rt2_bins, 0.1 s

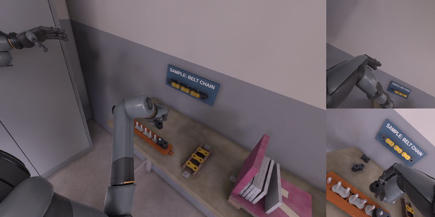R 548 -376 96, 15 -5 -99, 89 -44 15, 14, tips 17 31 123, 25 61 124, 6 62 124, -13 42 57. L 628 126 365, -3 -98 -19, -91 10 -39, 96, tips 17 13 122, 29 -106 123, 6 -107 125, -18 -107 121. Base. Camera 33 -461 568, 80 10 -60, 20 -97 10

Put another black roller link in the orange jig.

0 124 129 123 129 132 126 254 128 128 128 128 128 128 128 128 128 128 128 128 128 128 128 128 128 128 0 128 128 128 128 128 128 128 128 128 128 128 128 128 128 128
